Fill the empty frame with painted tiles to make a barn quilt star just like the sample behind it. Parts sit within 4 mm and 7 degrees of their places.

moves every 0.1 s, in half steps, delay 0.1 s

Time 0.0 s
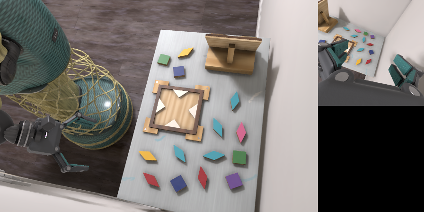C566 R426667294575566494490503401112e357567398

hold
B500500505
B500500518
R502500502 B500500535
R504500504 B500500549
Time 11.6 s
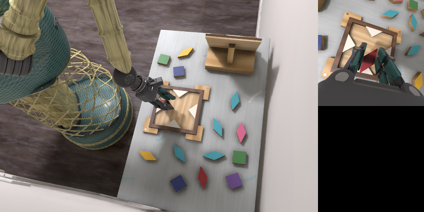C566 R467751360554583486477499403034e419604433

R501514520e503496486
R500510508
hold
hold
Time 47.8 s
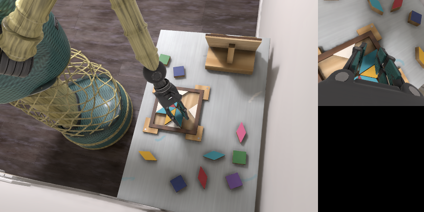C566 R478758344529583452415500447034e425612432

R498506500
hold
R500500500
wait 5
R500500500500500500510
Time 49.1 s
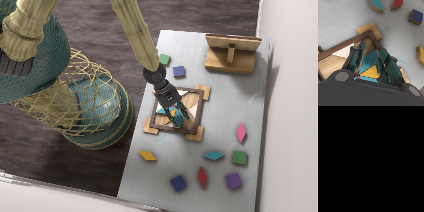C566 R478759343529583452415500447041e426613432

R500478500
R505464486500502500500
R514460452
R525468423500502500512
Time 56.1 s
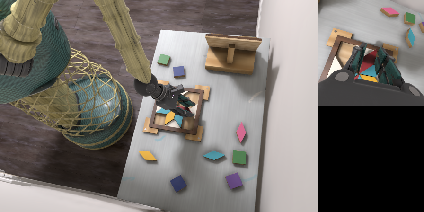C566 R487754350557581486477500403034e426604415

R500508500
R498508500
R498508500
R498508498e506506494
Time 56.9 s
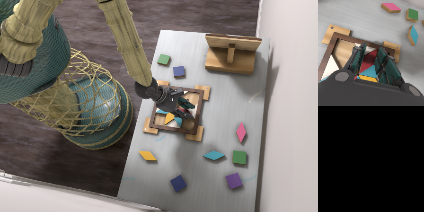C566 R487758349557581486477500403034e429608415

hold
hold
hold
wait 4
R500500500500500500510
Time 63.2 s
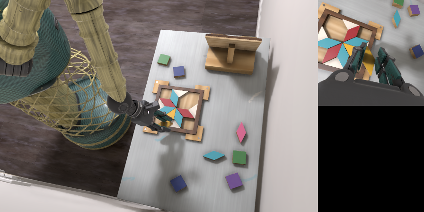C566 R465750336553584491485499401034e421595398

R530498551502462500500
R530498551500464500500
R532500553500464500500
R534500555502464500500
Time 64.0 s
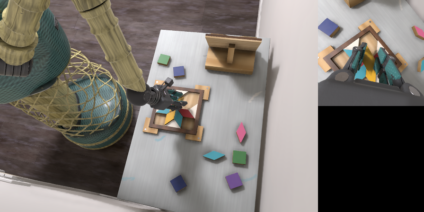C566 R480750360549584522541500409034e421595397

R525516541502480500500
R513516521502490500500
R504510508
R500504502
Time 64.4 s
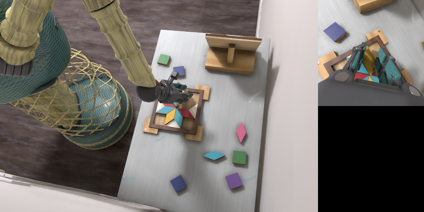C566 R484753367546584529552500415034e424599398

hold
hold
hold
R500502502500498500500
R498506502
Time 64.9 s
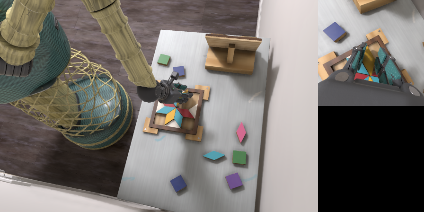C566 R484754368546584529552500415034e424599398

R498508502
R500510500
R500510500
R498508500
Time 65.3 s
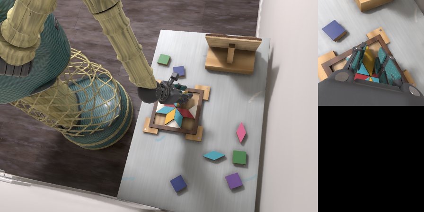C566 R484756368546584529553500415034e426601398

R498506500
R500508500
R500510500
R500510502
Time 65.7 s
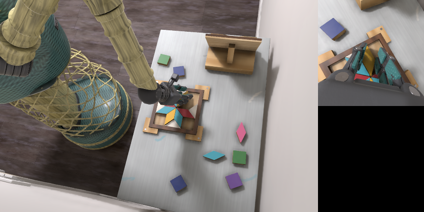C566 R484758368546584529553500415034e427602398

R498508502
R498504502
hold
R500500500
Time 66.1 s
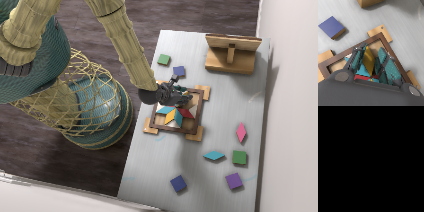C566 R484759368546584529553500415034e428603398

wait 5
R500500502500498500510
R500500502500498500507
hold
R500498500
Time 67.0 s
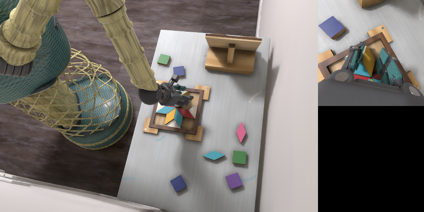C566 R484759368545584529554500416042e428604398

R500490498
R500474498500502498500
R509462482
R524460449500504500500
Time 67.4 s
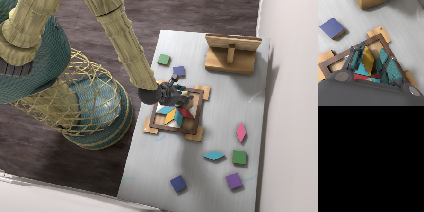C566 R484757367546584529553500415041e426602398

R537470421500506500512
R544486406500506498500
R546494404502508498500e518518435
R546498404502508498500e518522433
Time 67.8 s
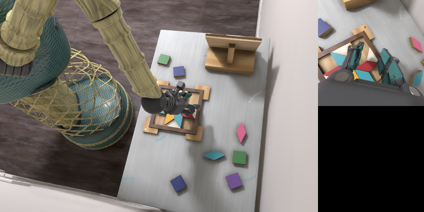C566 R491751352548583528550500414053e426601390

R544498404500508496500
R546498404500510496500
R546498404500510496500
R546498404500508496500
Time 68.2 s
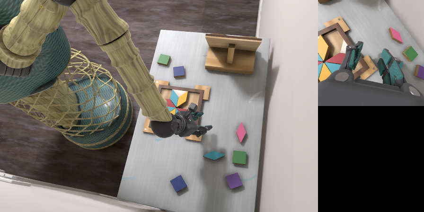C566 R501750331551582526545501411053e431606376

R543504410500506498500
R537512419498506498500e518538449
R528516439498506498500
R515518467
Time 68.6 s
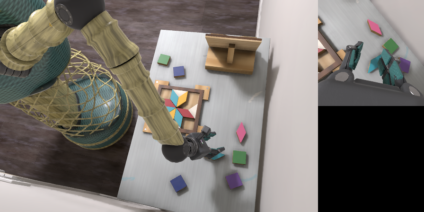C566 R511752310553582524540500409053e435615364

R506514488
R502506500
R500500502500500498500
hold
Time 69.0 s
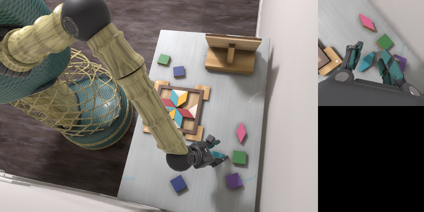C566 R513755305553581523539500408053e437619361

hold
hold
hold
hold
hold
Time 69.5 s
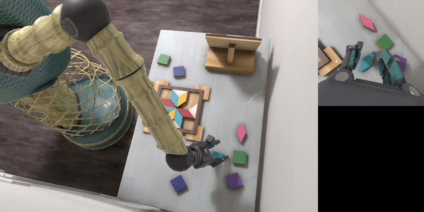C566 R513755305554581523539500408053e437619360

R500498502
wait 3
R496512502500502500500
R492524502
R494524502
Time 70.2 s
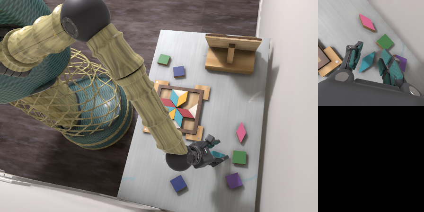C566 R513756306554581523539500408053e437619360

R498516500500500500489
hold
R500502502500500500476
hold
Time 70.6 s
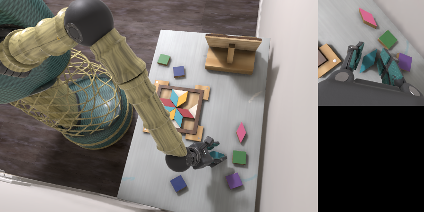C566 R512760306554581523538500408042e438621359

R500500502
hold
hold
R500484502500500500490
R500468506
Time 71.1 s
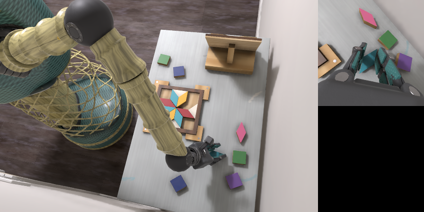C566 R512760306554581522538500408034e438621359

R489452528500498500500
R476448551498494500500
R467462573498494500500
R463480587500492500500
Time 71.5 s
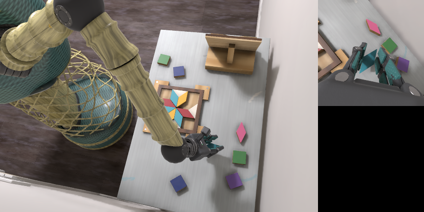C566 R509750313554581523541499409034e435614365

R463494591502490500500e479464539
R463498591502490502500e479468537
R461500591500490502500
R461498591500492500500
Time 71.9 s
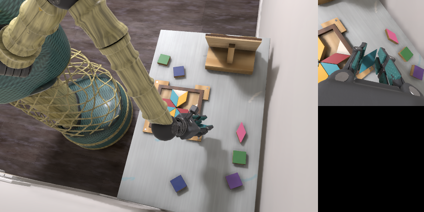C566 R501749333552581527546499411034e429605375

R461500593502492500500
R461502589502492502500
R467510579500492502500
R474514563500494500500
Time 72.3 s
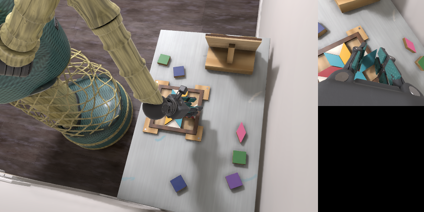C566 R492749353550581530551500414034e426600386

R482516541
R491516520
R496512508
hold
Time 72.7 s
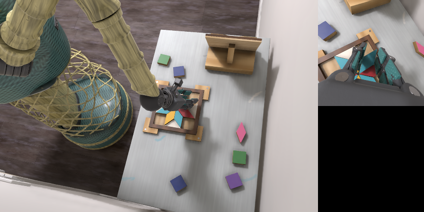C566 R489753360550581531553500415034e426600391

hold
hold
hold
R500500500
hold
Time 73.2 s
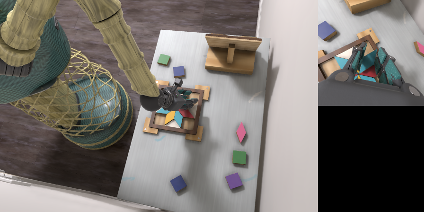C566 R489753361550581531553500415034e426601391

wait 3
R500500500
hold
R500500500
hold
hold
R498500500
R496504498
R498506498e502502490
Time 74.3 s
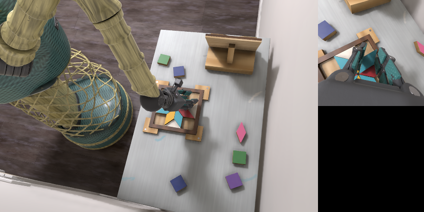C566 R489753360550581531553500415034e426601391

R500508500
R498508500
R494508502
R494508502
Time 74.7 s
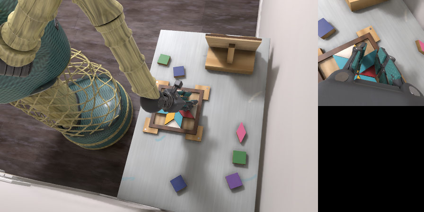C566 R489755360550581531553500415034e427602389

R498508500
R500508500
R500506500
hold
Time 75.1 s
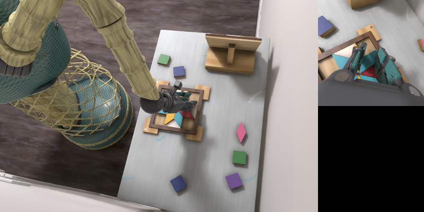C566 R488757360550581531553500415034e428603389

R500500500
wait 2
R500500502500500500510
R500500502500500500507
hold
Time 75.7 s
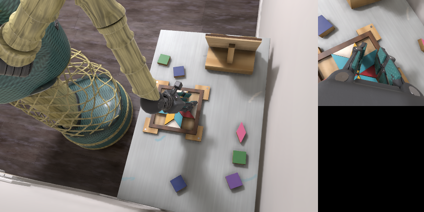C566 R488758360550581531553500415035e429604389

R500498500
hold
R500488500
R500472498500502500500
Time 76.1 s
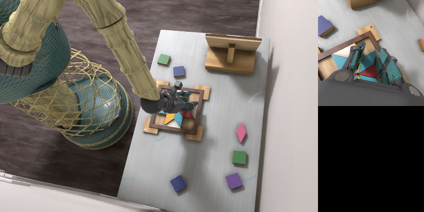C566 R488757360550581531553500415041e429604389

R517462479500508500500
R540460453500514500527
R558474434500520500500e501500474
R565490424500526500500e513514468
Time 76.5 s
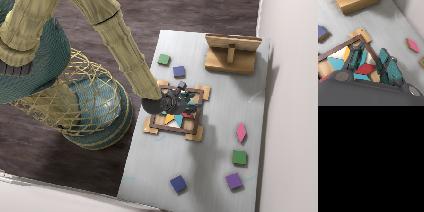C566 R494750353552581527546500411047e426600388

R567498420500530498500e521524471
R567500420500530498500e523528475
R567500420500532498500e523530477
R567502420498534498500e525532479
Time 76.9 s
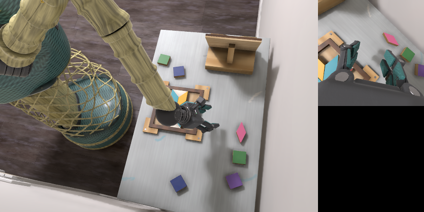C566 R509749335557581516526501403068e429604382

R567500420498532498500
R567500420500532498500
R567502422500530498500
R565504422498528498500
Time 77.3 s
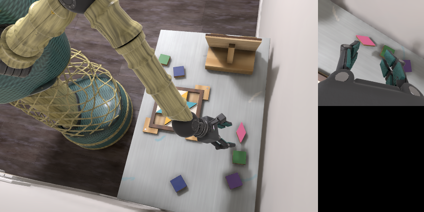C566 R524750317559581502502501400068e435612376

R561510430498524498500e527544477
R550516442498520498500e525544475
R534520459498512498500e521538483
R519518481498506498500
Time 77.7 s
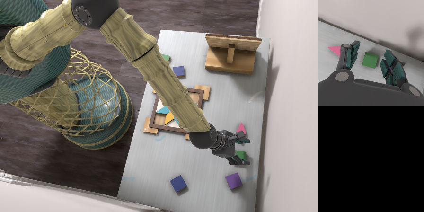C566 R536753303559580492486500401068e441622371

R506512494
hold
hold
hold
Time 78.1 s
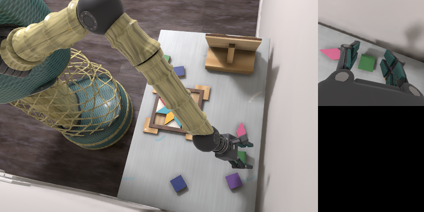C566 R538755301559580490484500401068e443625370

hold
R492512504500502500500
R486526505
R490526504
R498516500500500500489
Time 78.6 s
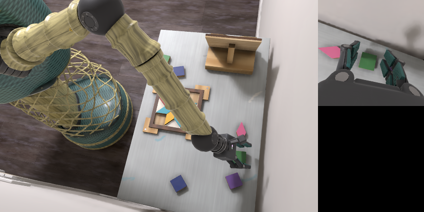C566 R536758302559580490483500401068e443626370

R500506500
R500500502500500500477
R500498502
R502500500
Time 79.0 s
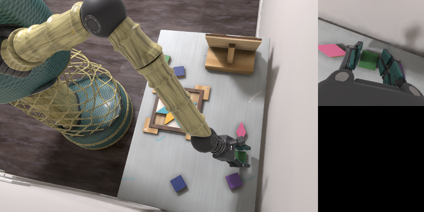C566 R536761302559580490483500401049e444628369

hold
hold
R500498502500500500490
hold
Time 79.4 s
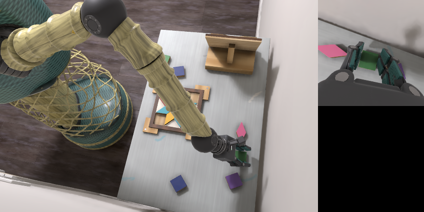C566 R536761302559580490483500401049e444628369

R500496502
R498482500
R496466504500496500500
R485452525500484500500
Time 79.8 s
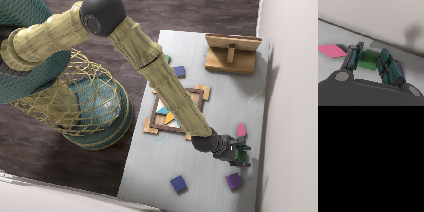C566 R536759302559580490483500401048e444627370

R472450547500472500500
R464464559500466500500
R462482561500464500500e474462495
R464494561500464500500e478472491
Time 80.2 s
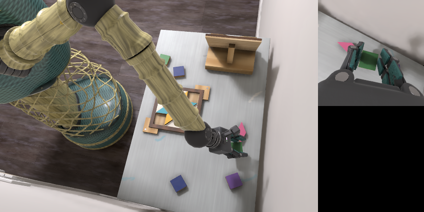C566 R532750308560580498498500400048e438618372

R466498559502462500500e484480493
R466500557502462502500e488484494
R466500555500464502500
R468500553500464500500
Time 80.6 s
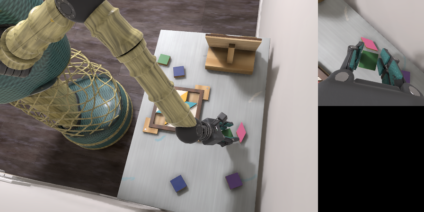C566 R524749323558580517528500404048e434612370

R468500553502462500500
R468500553502462500500
R468500553500462502500
R468500553500464502500
